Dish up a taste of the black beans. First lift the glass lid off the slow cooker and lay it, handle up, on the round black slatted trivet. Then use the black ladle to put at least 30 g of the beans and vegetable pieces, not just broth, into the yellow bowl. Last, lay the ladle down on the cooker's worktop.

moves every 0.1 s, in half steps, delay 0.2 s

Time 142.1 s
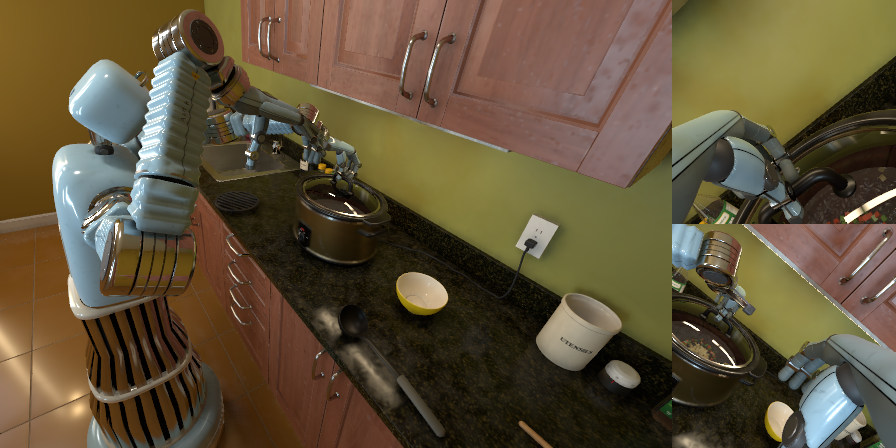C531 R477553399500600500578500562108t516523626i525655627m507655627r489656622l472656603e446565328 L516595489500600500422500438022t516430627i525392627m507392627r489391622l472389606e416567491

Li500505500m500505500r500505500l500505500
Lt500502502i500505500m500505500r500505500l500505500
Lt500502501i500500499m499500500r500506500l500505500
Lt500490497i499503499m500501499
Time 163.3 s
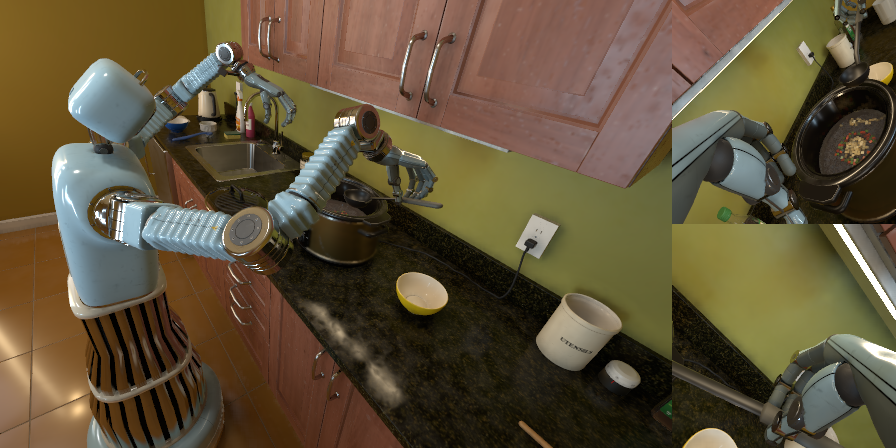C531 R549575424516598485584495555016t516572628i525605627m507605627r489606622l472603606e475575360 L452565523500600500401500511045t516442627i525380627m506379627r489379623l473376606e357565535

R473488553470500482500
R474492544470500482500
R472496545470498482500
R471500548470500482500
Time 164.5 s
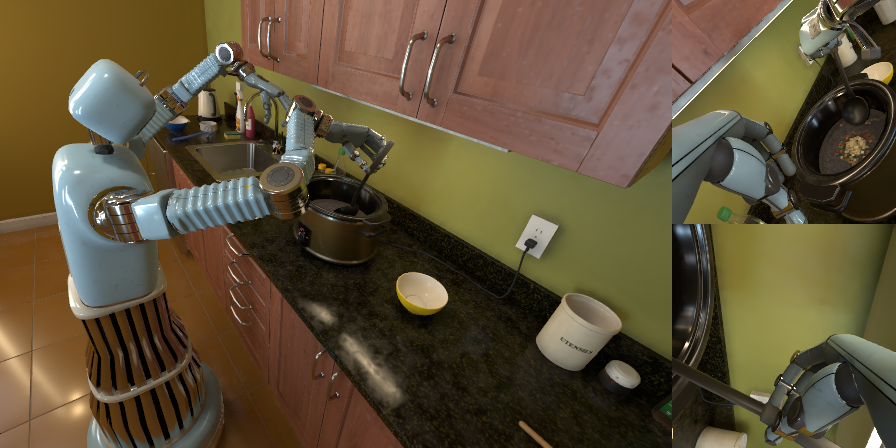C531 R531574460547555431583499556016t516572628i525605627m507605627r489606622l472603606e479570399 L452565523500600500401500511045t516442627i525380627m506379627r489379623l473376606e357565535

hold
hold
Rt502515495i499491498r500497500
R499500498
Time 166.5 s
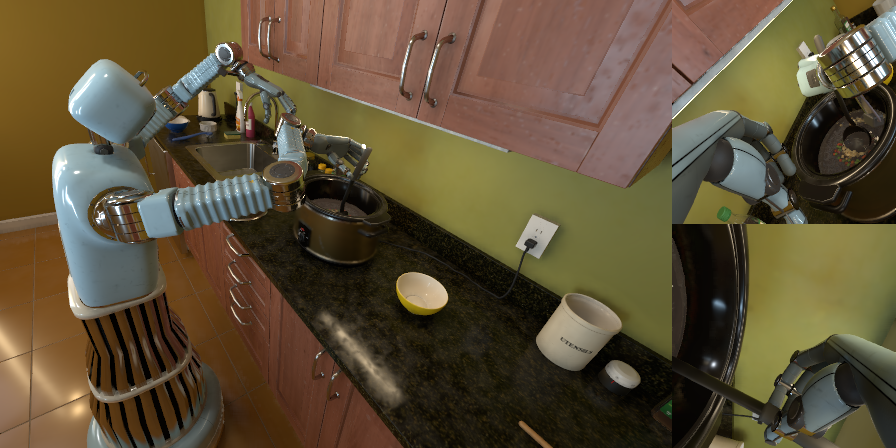C531 R523586475549549428583500556016t516572628i525605627m507605627r489605623l472603606e477575414 L452565523500600500401500511045t516442627i525380627m506379627r489379623l473376606e357565535

R503508492520500511500
R508508483523500512500
R512508477523500514500
R513510475526500515500
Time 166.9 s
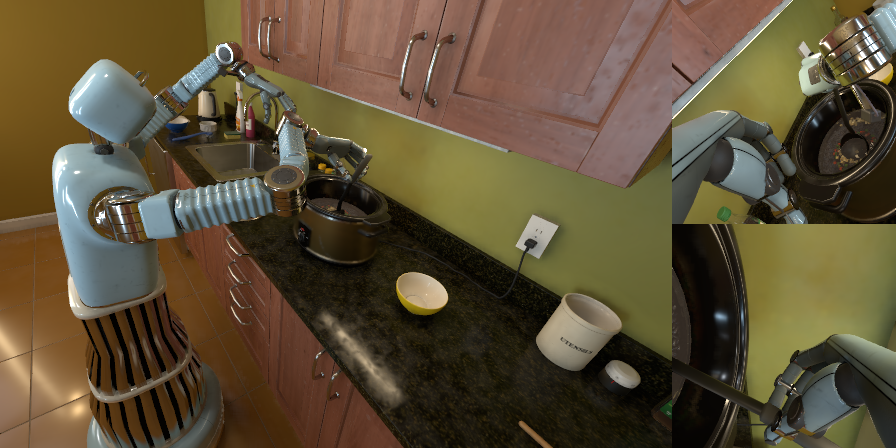C531 R522589475544562435583499556016t516572628i525605627m507605627r489605623l472603606e478577411 L452565523500600500401500511045t516442627i525380627m506379627r489379623l473376606e357565535

R514510477526500515500
R513506479521500513500
R510500483517502510500e504502470
R505490487511502506500
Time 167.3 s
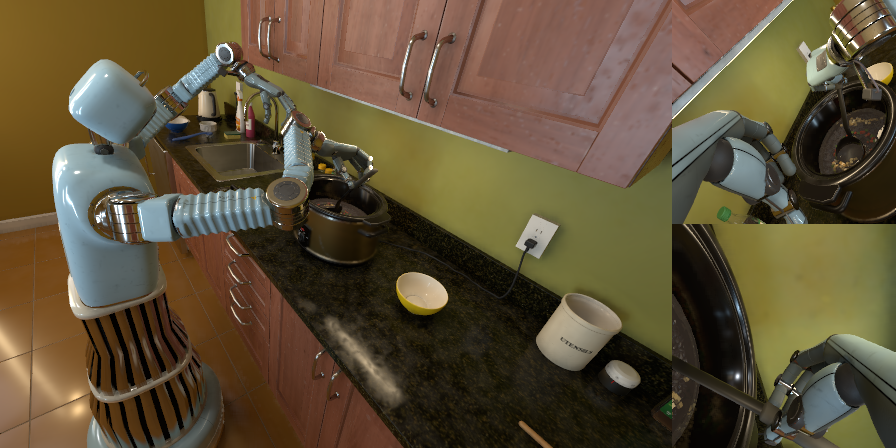C531 R525592471537578449583498556016t517572628i525605627m507605627r489605623l472603606e481581402 L452565523500600500401500511045t516442627i525380627m506379627r489379623l473376606e357565535

R503476492506500504500
R502470495
R504466494503500501500
R503466492
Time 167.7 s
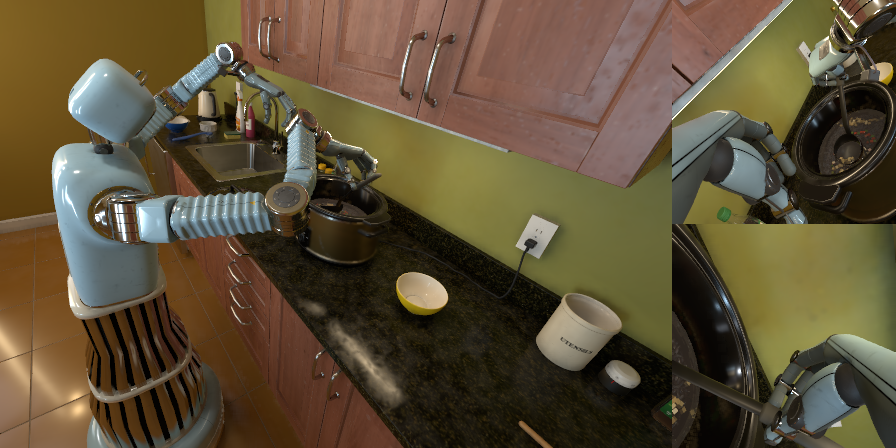C531 R526591468532584456583497555016t517572628i525605628m507605627r489605623l472603606e482581398 L452565523500600500401500511045t516442627i525380627m506379627r489379623l473376606e357565535

R503466492503500501500
R501468493
R502474495503500501500
R500480496
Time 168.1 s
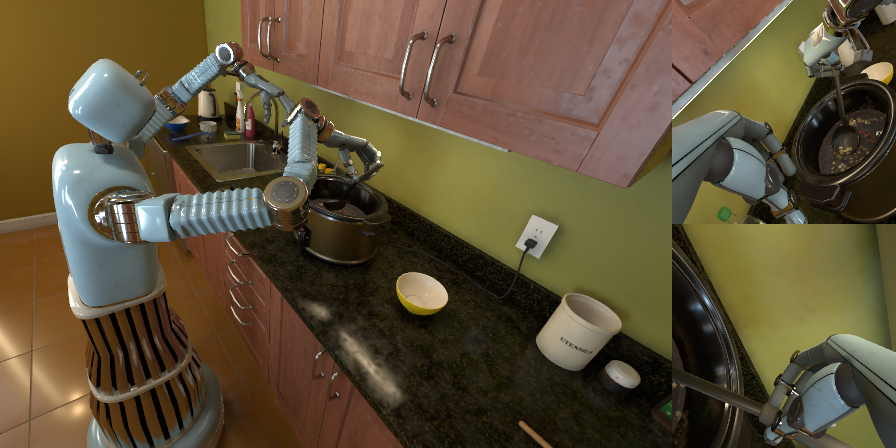C531 R527584467531585457583497555016t517572628i525605628m507605627r489605623l472603606e481577398 L452565523500600500401500511045t516442627i525380627m506379627r489379623l473376606e357565535

hold
hold
R500500500
hold
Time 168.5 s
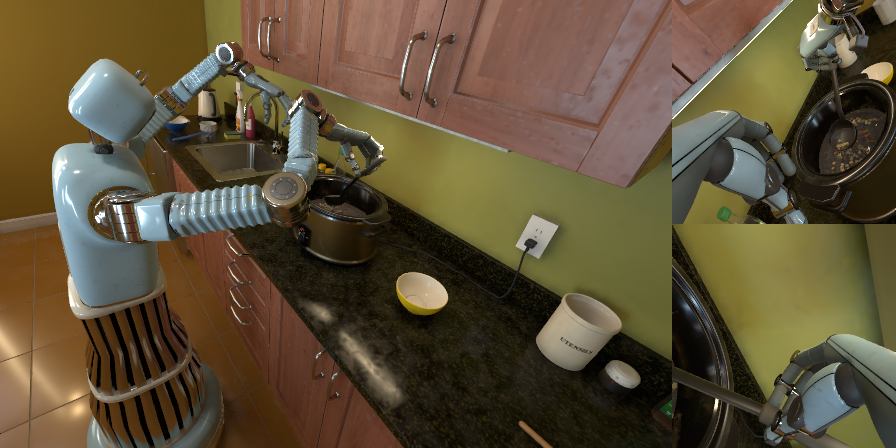C531 R528580466531585458583497555016t517572628i525605628m507605627r489605623l472603606e481575398 L452565523500600500401500511045t516442627i525380627m506379627r489379623l473376606e357565535

hold
hold
hold
hold
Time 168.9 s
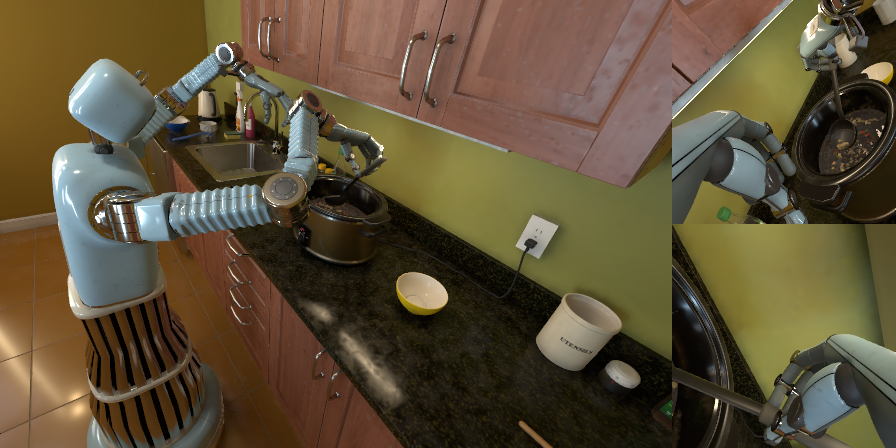C531 R528580466531585458583497555016t517572628i525605628m507605627r489605623l472603606e481575398 L452565523500600500401500511045t516442627i525380627m506379627r489379623l473376606e357565535

hold
hold
hold
hold
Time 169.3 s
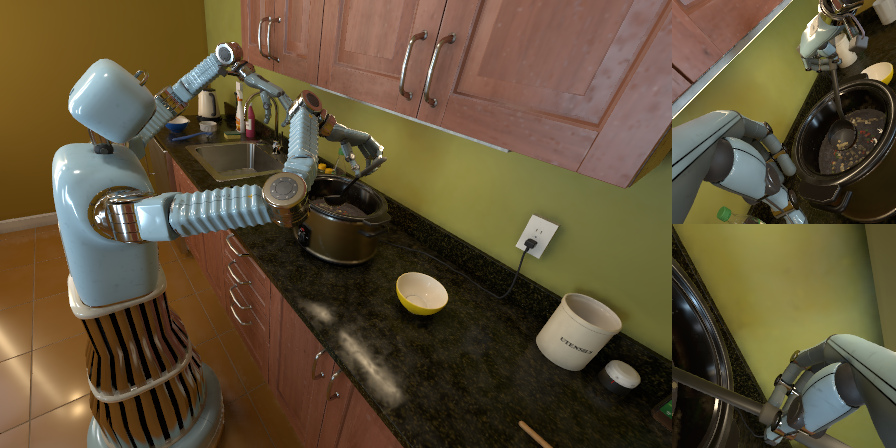C531 R528580466531585458583497555016t517572628i525605628m507605627r489605623l472603606e481575398 L452565523500600500401500511045t516442627i525380627m506379627r489379623l473376606e357565535

hold
hold
hold
hold
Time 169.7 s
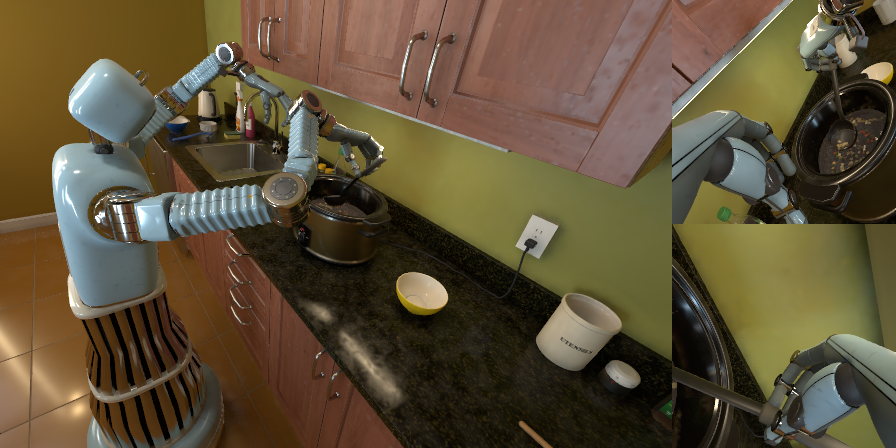C531 R528580466531585458583497555016t517572628i525605628m507605627r489605623l472603606e481575398 L452565523500600500401500511045t516442627i525380627m506379627r489379623l473376606e357565535

hold
hold
hold
hold
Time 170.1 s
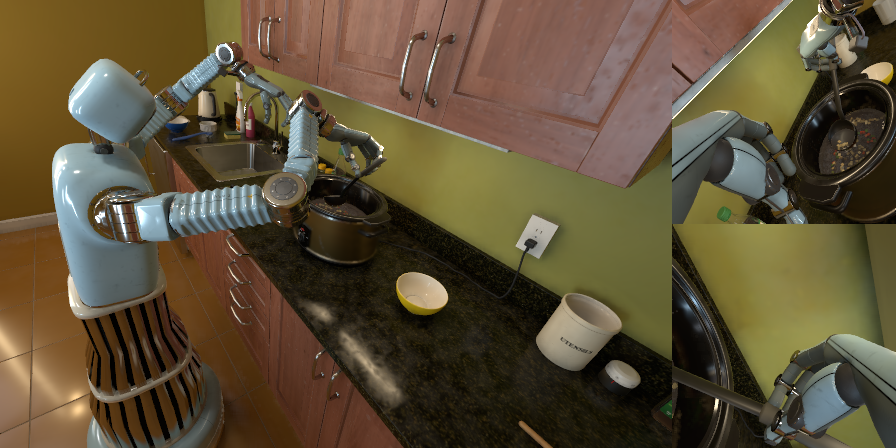C531 R528580466531585458583497555016t517572628i525605628m507605627r489605623l472603606e481575398 L452565523500600500401500511045t516442627i525380627m506379627r489379623l473376606e357565535

hold
hold
hold
hold
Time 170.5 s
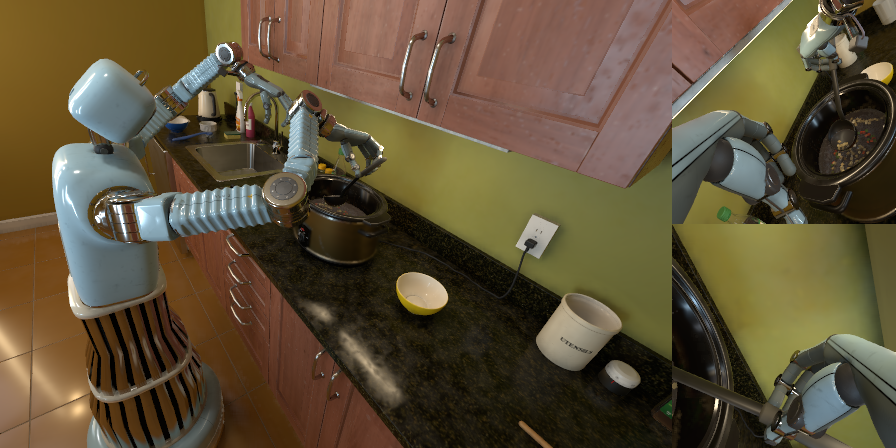C531 R528580466531585458583497555016t517572628i525605628m507605627r489605623l472603606e481575398 L452565523500600500401500511045t516442627i525380627m506379627r489379623l473376606e357565535

hold
hold
hold
hold
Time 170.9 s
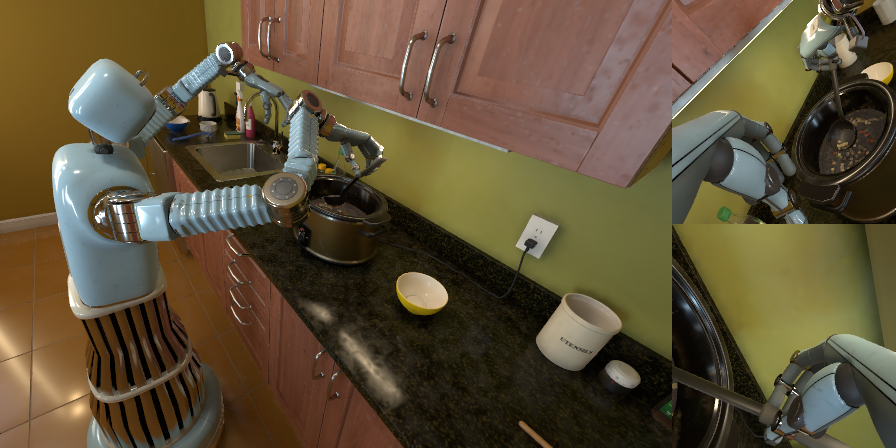C531 R528580466531585458583497555016t517572628i525605628m507605627r489605623l472603606e481575398 L452565523500600500401500511045t516442627i525380627m506379627r489379623l473376606e357565535

hold
hold
hold
hold
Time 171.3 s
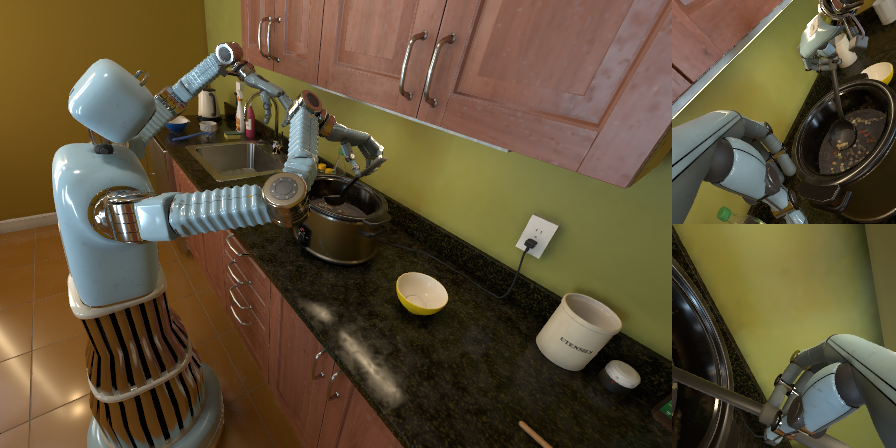C531 R528580466531585458583497555016t517572628i525605628m507605627r489605623l472603606e481575398 L452565523500600500401500511045t516442627i525380627m506379627r489379623l473376606e357565535

hold
hold
hold
hold
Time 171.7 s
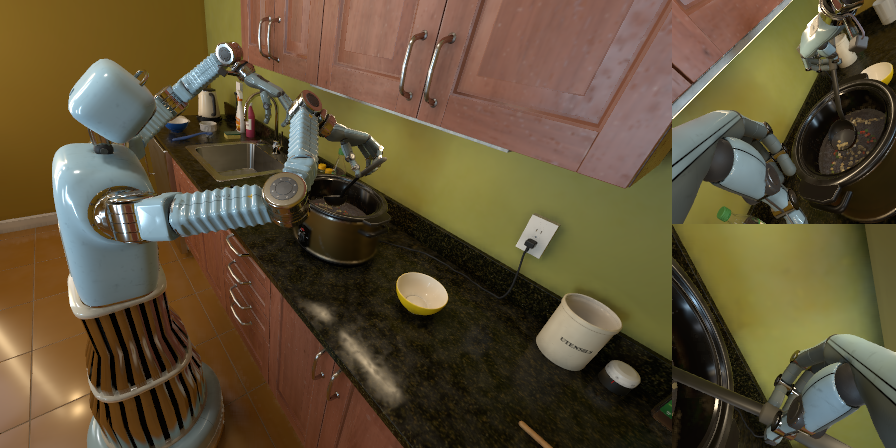C531 R528580466531585458583497555016t517572628i525605628m507605627r489605623l472603606e481575398 L452565523500600500401500511045t516442627i525380627m506379627r489379623l473376606e357565535

hold
Rt501516495m499496500r500497499
hold
hold
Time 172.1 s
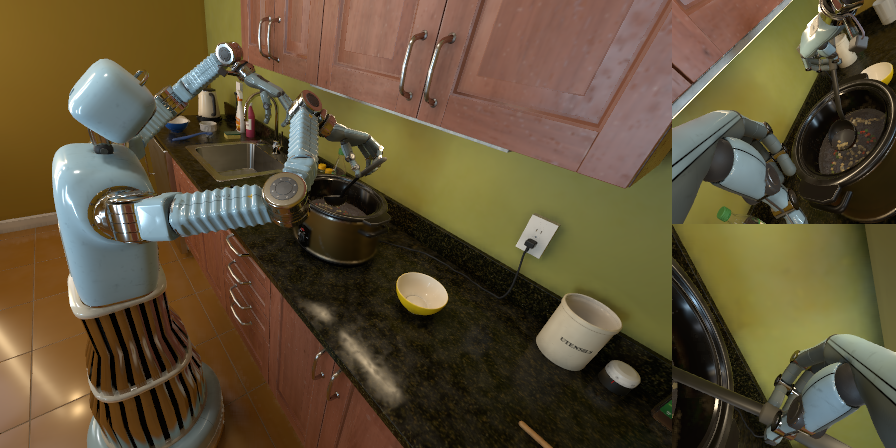C531 R528580466531585458583497555016t517572628i525605628m507605627r489605623l472603606e481575398 L452565523500600500401500511045t516442627i525380627m506379627r489379623l473376606e357565535

hold
hold
hold
hold
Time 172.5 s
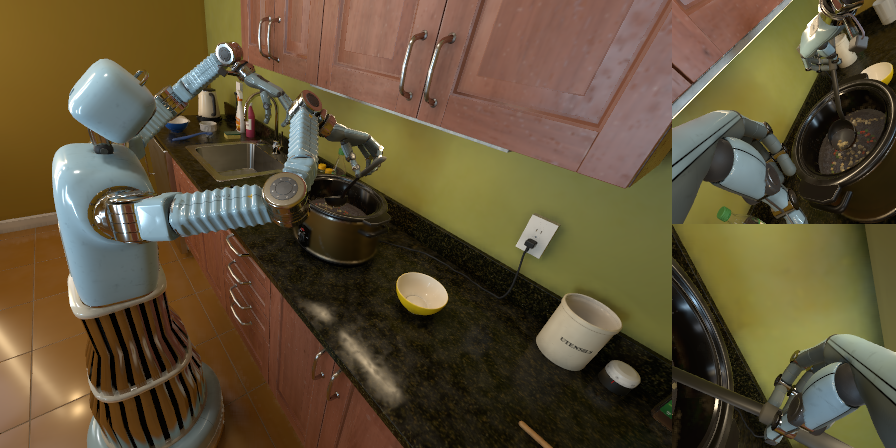C531 R528580466531585458583497555016t517573628i525605628m506605627r489605622l472603606e481575398 L452565523500600500401500511045t516442627i525380627m506379627r489379623l473376606e357565535

hold
hold
hold
hold
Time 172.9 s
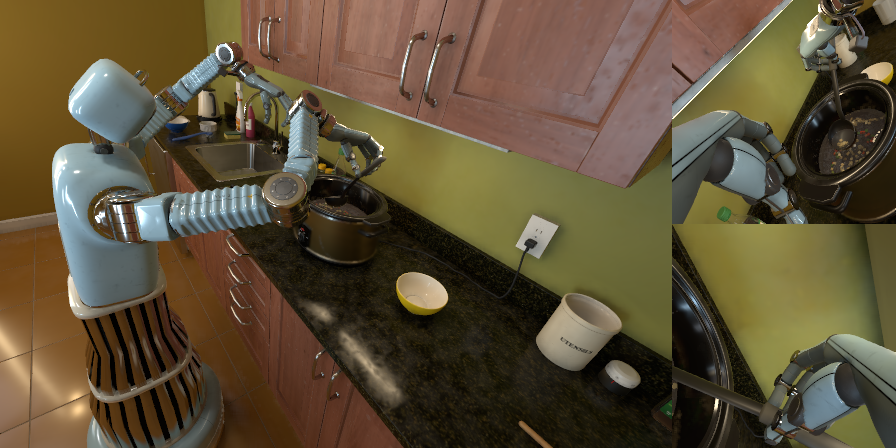C531 R528580466531585458583497555016t517573628i525605628m506605627r489605622l472603606e481575398 L452565523500600500401500511045t516442627i525380627m506379627r489379623l473376606e357565535

hold
hold
hold
hold
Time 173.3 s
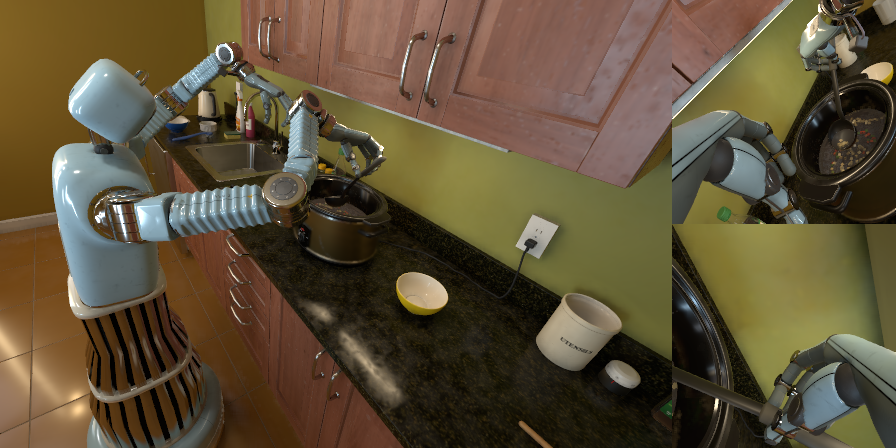C531 R528580466531585458583497555016t517573628i525605628m506605627r489605622l472603606e481575398 L452565523500600500401500511045t516442627i525380627m506379627r489379623l473376606e357565535

hold
hold
hold
hold
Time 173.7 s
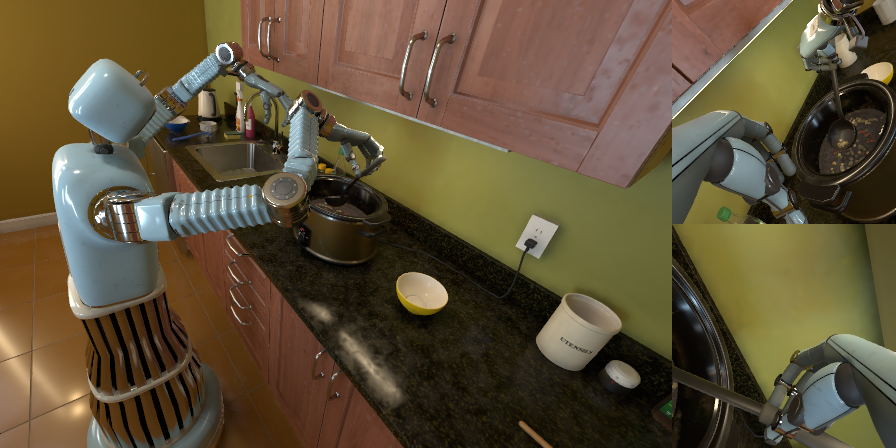C531 R528580466531585458583497555016t517573628i525605628m506605627r489605622l472603606e481575398 L452565523500600500401500511045t516442627i525380627m506379627r489379623l473376606e357565535

hold
hold
hold
hold
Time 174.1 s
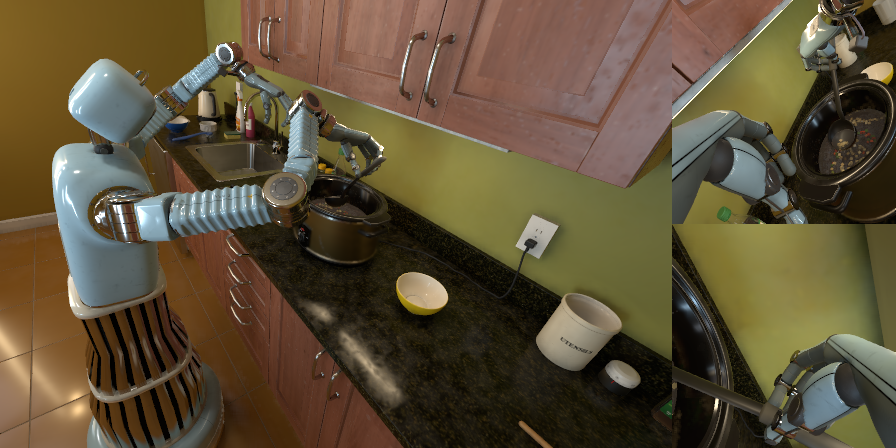C531 R528580466531585458583497555016t517573628i525605628m506605627r489605622l472603606e481575398 L452565523500600500401500511045t516442627i525380627m506379627r489379623l473376606e357565535

hold
hold
hold
hold
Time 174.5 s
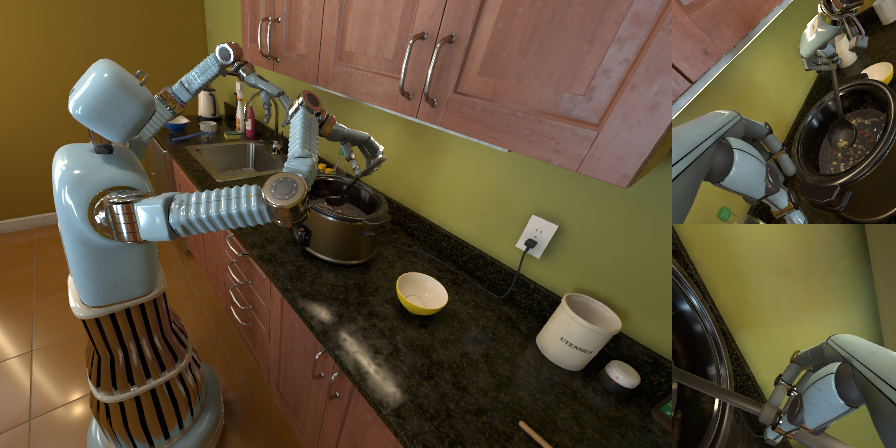C531 R528580466531585458583497555016t517573628i525605628m506605627r489605622l472603606e481575398 L452565523500600500401500511045t516442627i525380627m506379627r489379623l473376606e357565535

hold
Rt500516494i498490498
hold
hold
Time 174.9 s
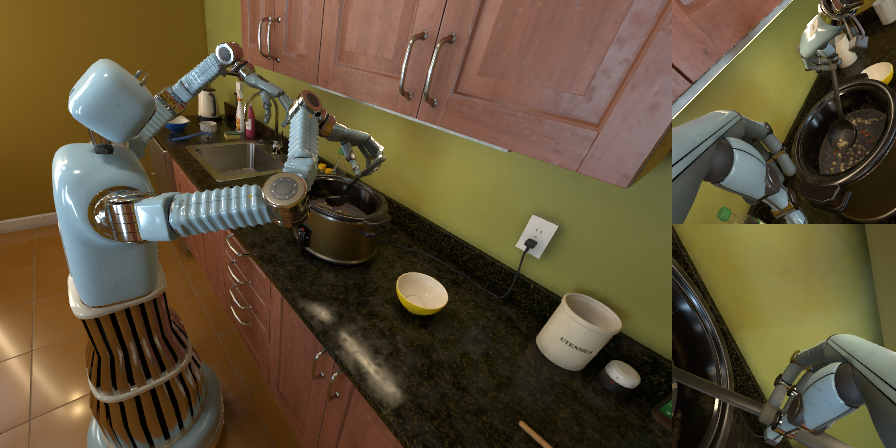C531 R528580466531585458583497555016t517573628i525605628m506605627r489605622l472603606e481575398 L452565523500600500401500511045t516442627i525380627m506379627r489379623l473376606e357565535

hold
hold
hold
hold
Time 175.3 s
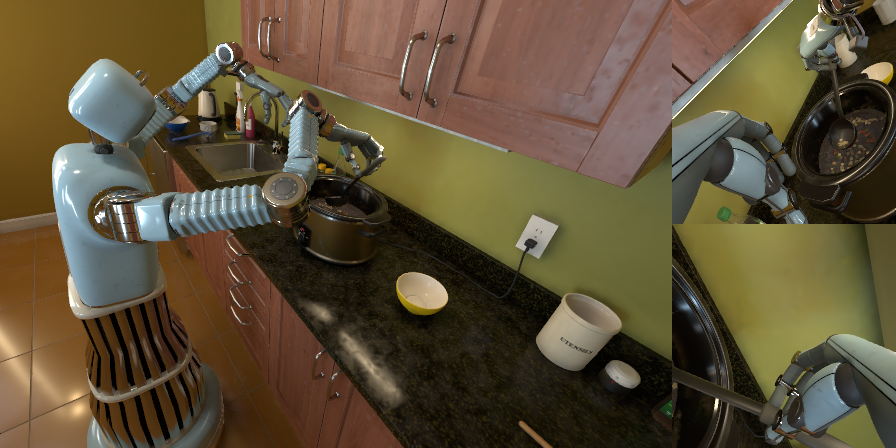C531 R528580466531585458583497555016t516573628i524606628m506606628r489605622l472603606e481575398 L452565523500600500401500511045t516442627i525380627m506379627r489379623l473376606e357565535

hold
hold
hold
hold
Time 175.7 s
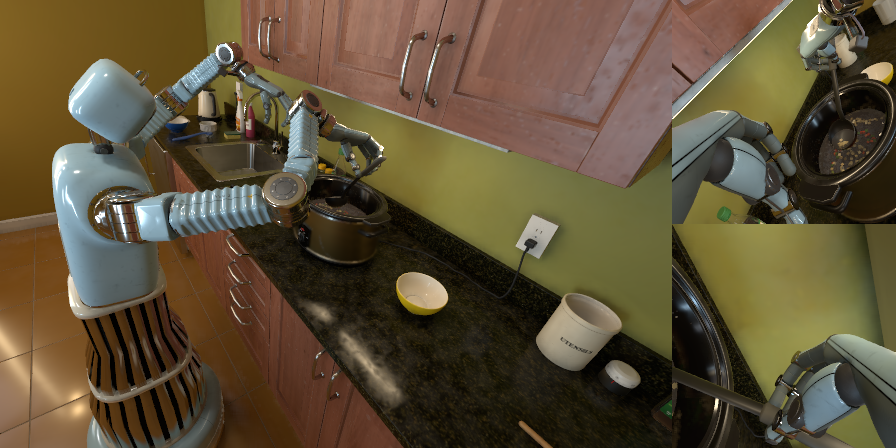C531 R528580466531585458583497555016t516573628i524606628m506606628r489605622l472603606e481575398 L452565523500600500401500511045t516442627i525380627m506379627r489379623l473376606e357565535

hold
hold
hold
hold
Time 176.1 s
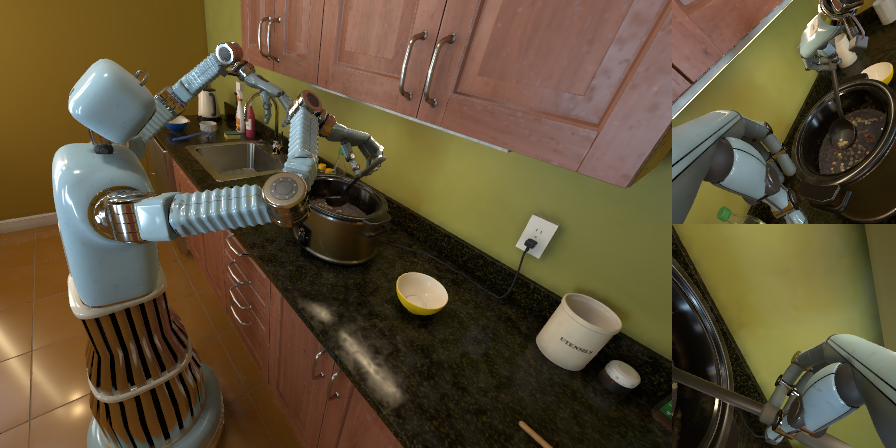C531 R528580466531585458583497555016t516573628i524606628m506606628r489605622l472603606e481575398 L452565523500600500401500511045t516442627i525380627m506379627r489379623l473376606e357565535

hold
hold
hold
hold
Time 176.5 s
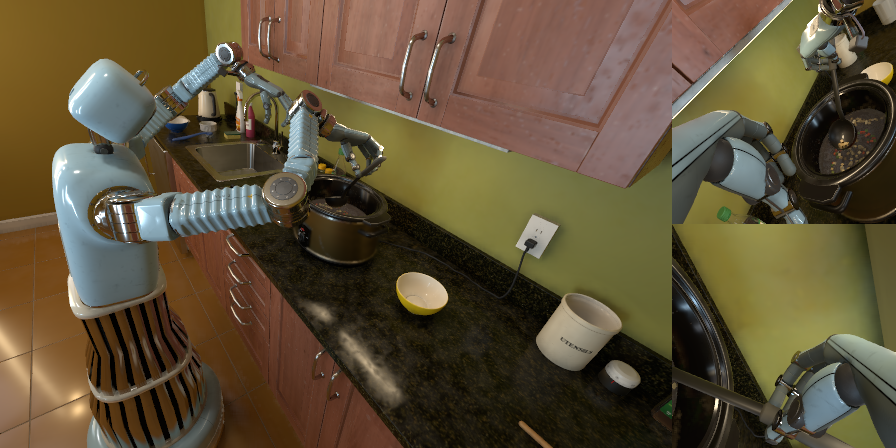C531 R528580466531585458583497555016t516573628i524606628m506606628r489605622l472603606e481575398 L452565523500600500401500511045t516442627i525380627m506379627r489379623l473376606e357565535

hold
hold
hold
Rt500515495m501495499
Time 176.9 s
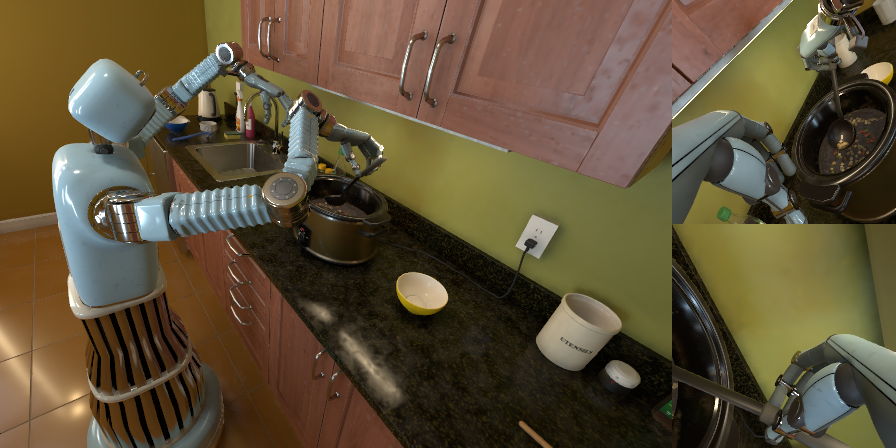C531 R528580466531585458583497555016t516573628i524606628m506606628r489605622l472603606e481575398 L452565523500600500401500511045t516442627i525380627m506379627r489379623l473376606e357565535

hold
hold
hold
hold
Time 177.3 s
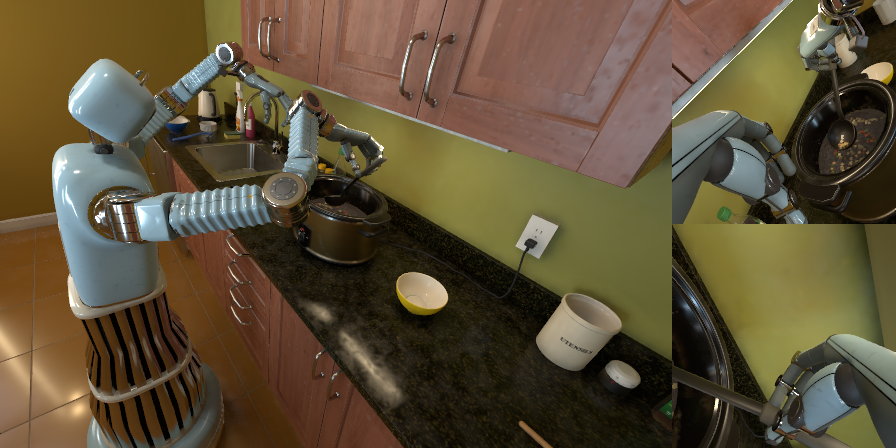C531 R528580466531585458583497555016t516573628i524605628m507605628r489605622l472603606e481575398 L452565523500600500401500511045t516442627i525380627m506379627r489379623l473376606e357565535

hold
hold
R501494502497498497500
R502492504490496493500
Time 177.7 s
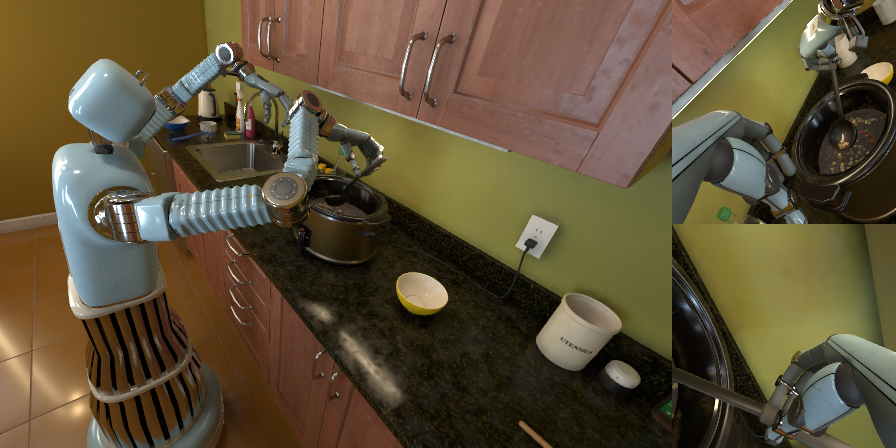C531 R528580466531585458583497555016t516573628i524605628m507605628r489605622l472603606e481575398 L452565523500600500401500511045t516442627i525380627m506379627r489379623l473376606e357565535

R503488507484494488500
R505486511478490485500
R502488514475488483500
R500490515472488482500
